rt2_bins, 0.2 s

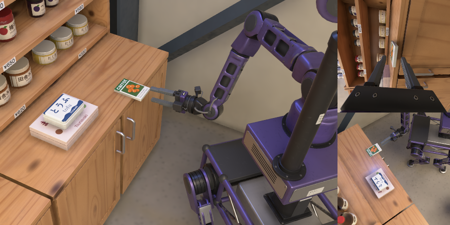R 532 284 16, 71 69 -13, -9 -9 -99, 43. Camera -609 753 1097, 66 -31 -69, -35 -93 8

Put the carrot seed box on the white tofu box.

0 131 134 125 136 122 128 166
